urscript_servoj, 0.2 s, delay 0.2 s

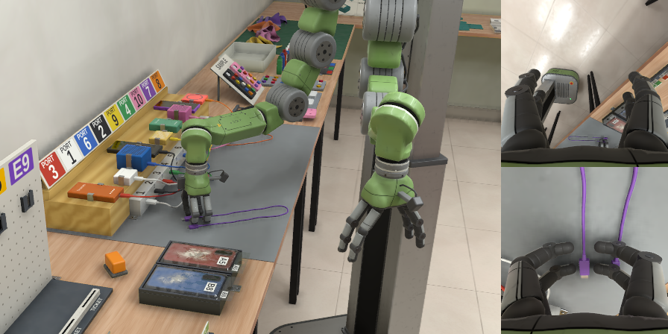R joints -19 8 10 72 145 108 71, 472 -59 -1, 1 0 -100, -6 100 0, 26, tips 18 -21 130, 18 21 130, -18 21 130, -18 -21 131. L joints 66 -16 84 47 116 152 -124, 249 578 255, 0 0 -100, 100 10 0, 126, tips 18 74 147, 18 -74 147, -18 -74 147, -18 74 147. Torso joints 819. Base. Camera 815 1549 893, -27 -87 -41, -96 28 3
servoj([-0.3383, 0.1319, 0.1783, 1.2501, 2.5371, 1.8849, 1.2447]) # right
rq_move(203) # right
set_thumb([0.018, -0.021, 0.130]) # right
set_index([0.018, 0.021, 0.130]) # right
set_middle([-0.018, 0.021, 0.130]) # right
set_ring([-0.018, -0.021, 0.131]) # right
servoj([1.1550, -0.2837, 1.4670, 0.8138, 2.0324, 2.6556, -2.1651]) # left
rq_move(0) # left
set_thumb([0.018, 0.074, 0.147]) # left
set_index([0.018, -0.074, 0.147]) # left
set_middle([-0.018, -0.074, 0.147]) # left
set_ring([-0.018, 0.074, 0.147]) # left
set_torso([0.819])
set_base([0.000, 0.000, 0.0000])

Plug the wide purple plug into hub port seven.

servoj([-0.3390, 0.1339, 0.1758, 1.2455, 2.5357, 1.8832, 1.2474]) # right
rq_move(225) # right
set_thumb([0.018, -0.015, 0.130]) # right
set_index([0.018, 0.016, 0.130]) # right
set_middle([-0.018, 0.017, 0.130]) # right
set_ring([-0.018, -0.016, 0.131]) # right
servoj([1.1540, -0.2827, 1.4669, 0.8130, 2.0318, 2.6559, -2.1647]) # left
set_base([0.000, 0.000, 0.0002])
